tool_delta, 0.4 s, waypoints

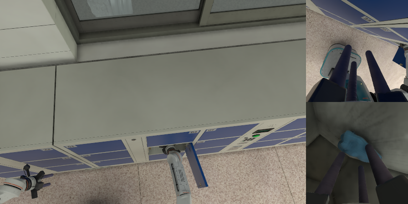R 86 1734 410, -20 65 74, 18 76 -62, 62. L -599 1394 95, 25 94 23, 70 -34 62, 44. Camera 2153, 0 93 37, 100 0 0

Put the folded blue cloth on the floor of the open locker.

R501515515500500500477 L500500499500500500500
